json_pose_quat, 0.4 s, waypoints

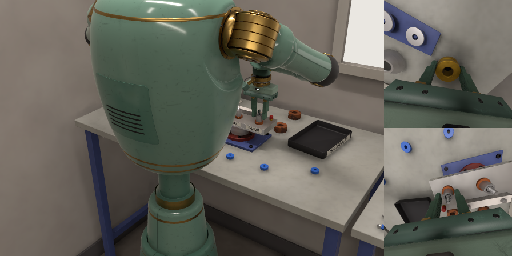R 423 -53 128, 0 0 -100, 0 100 0, 32. L 400 550 17, 0 0 -100, -25 97 0, 51. Base. Camera -816 -722 798, 70 55 -46, 61 -79 -3
{"right": {"position": [0.423, -0.053, 0.128], "rotation": [0.002, 0.001, -1.000, 0.000], "gripper": 0.032}, "left": {"position": [0.400, 0.550, 0.017], "rotation": [0.001, 0.128, -0.992, -0.001], "gripper": 0.051}, "base": [0.000, 0.000, 0.000]}

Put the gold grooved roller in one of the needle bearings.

{"right": {"position": [0.392, -0.088, 0.171], "rotation": [0.003, 0.002, -1.000, 0.000]}, "left": {"position": [0.402, 0.478, 0.068], "rotation": [-0.002, 0.130, -0.991, 0.000], "gripper": 0.041}}
